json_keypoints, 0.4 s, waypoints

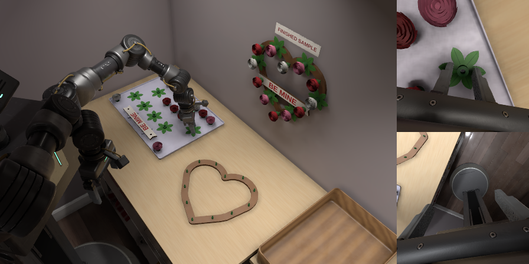R 316 21 418, 0 0 -100, 0 -100 0, 110. L 407 648 21, 17 3 -98, 16 -99 0, 34. Base. Camera 700 -454 1190, -16 67 -72, 98 22 -2
{"right": {"points": [316.3, 21.3, 538.3, 316.4, 86.3, 418.3, 316.3, -43.7, 418.3]}, "left": {"points": [386.5, 644.4, 139.3, 411.3, 621.3, 21.1, 402.7, 674.9, 21.2]}, "base": [0.0, 0.0, 0.000]}

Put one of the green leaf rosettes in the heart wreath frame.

{"right": {"points": [316.2, 21.2, 538.3, 316.3, 86.2, 418.4, 316.2, -43.8, 418.3]}, "left": {"points": [385.7, 643.4, 139.0, 407.9, 637.2, 20.8, 404.7, 657.2, 20.8]}}
